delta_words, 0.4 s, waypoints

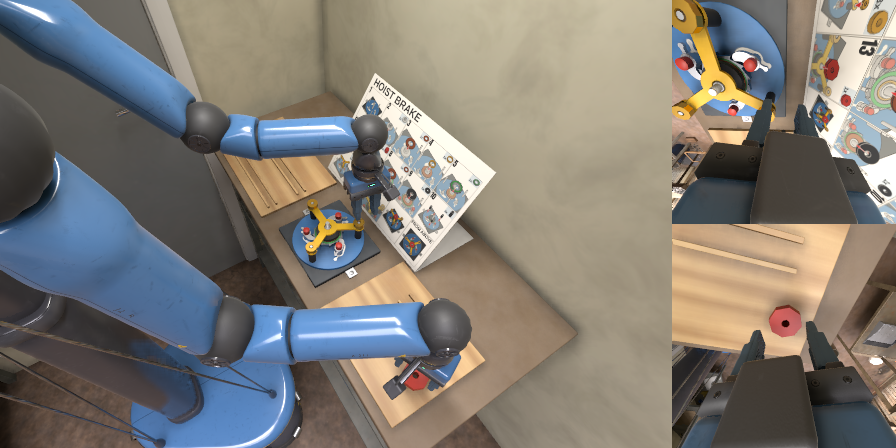R 144 723 190, 0 100 0, 80 0 -60, 60. L 62 697 556, 1 100 -7, 94 1 35, 35. Base. Camera 790, -1 80 60, 100 1 0

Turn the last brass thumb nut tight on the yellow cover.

R right 2 down 2 tipaway 0 L right 18 down 7 near 38 tipaway 7 tipleft 3 close 1 B501501501
